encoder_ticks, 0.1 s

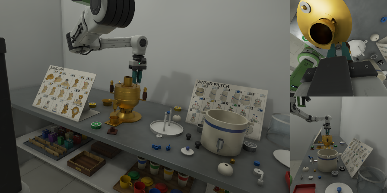R joints -70 71 86 98 -71 -96 -87, 767 140 247, 0 0 -100, 87 -49 0, 21. Torso joints 508. Base. Camera -165 -381 469, 86 42 -28, 46 -88 9
1257,2851,3030,3165,1238,954,1053,21,508,0,0,2048

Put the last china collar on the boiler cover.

1257,2847,3034,3163,1244,958,1055,0,508,0,0,2048
